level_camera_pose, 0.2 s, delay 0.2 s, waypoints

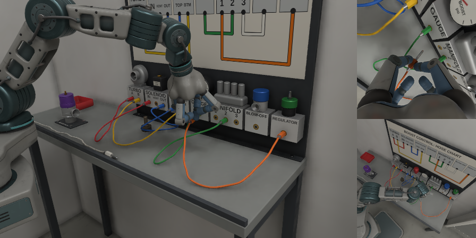R 32 316 821, 19 94 28, 87 -3 -48, 27, tips 0 -25 162, 3 0 152, 0 20 124, -21 0 124. Base. Camera 431, -2 36 93, 100 5 0
R508579455519594528587497452027t500500500i500500500m500500500r500500500 B500500500

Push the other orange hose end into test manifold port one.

R516584458534592520572489431012t500510496i498500499m500501501 B500500501
